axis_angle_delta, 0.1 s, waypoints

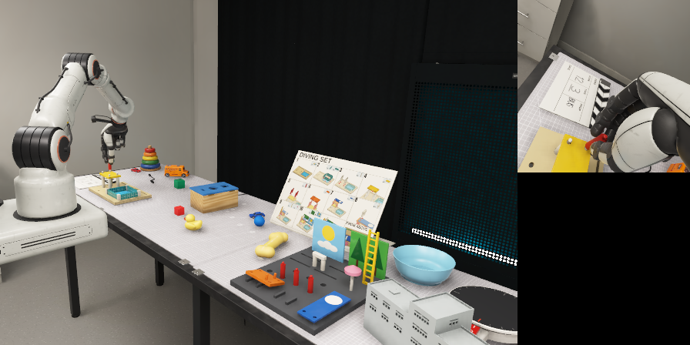R 521 627 144, -3 1 -100, 18 98 1, 4, tips 21 54 176, 33 80 177, 8 79 178, -15 59 82, -31 59 75. Base. Camera -280 -1204 587, 67 70 -25, 73 -68 3

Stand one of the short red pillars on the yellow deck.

position: 0.0 0.0 -0.4; rotation: 0.35 -0.84 0.42 0.9; gripper: 0.0; thumb: 0.1 0.4 -0.1; index: -0.1 -0.3 -0.1; middle: 0.1 -0.2 -0.1; ring: 0.0 0.0 0.0; little: 0.1 -0.1 0.1
base: 0.0 0.0 0.0
